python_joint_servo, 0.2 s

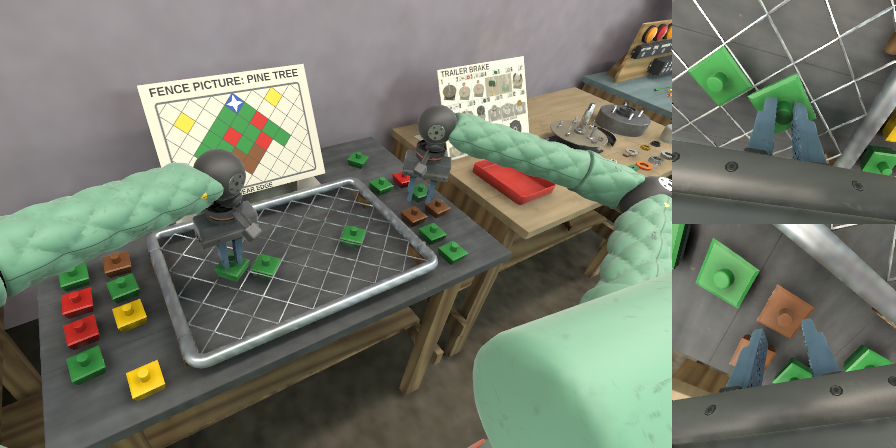R joints 91 84 -80 118 95 -99 90, 597 -527 81, 0 0 -100, 82 58 0, 36. L joints 112 27 -104 108 -73 81 -113, 690 -24 96, 0 0 -100, 18 98 0, 16. Torso joints 471. Base. Camera 142 245 710, 53 -55 -65, -67 -74 7
right.servo_j([1.596, 1.462, -1.404, 2.067, 1.659, -1.735, 1.568])
right.gripper.move(0.036)
left.servo_j([1.952, 0.468, -1.813, 1.880, -1.269, 1.407, -1.975])
left.gripper.move(0.016)
torso.move(0.471)
base.move(0.000, 0.000, 0.000)

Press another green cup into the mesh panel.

right.servo_j([1.569, 1.467, -1.414, 2.071, 1.639, -1.704, 1.565])
left.servo_j([1.940, 0.466, -1.828, 1.885, -1.285, 1.390, -1.895])
left.gripper.move(0.000)
base.move(0.000, 0.000, 0.001)
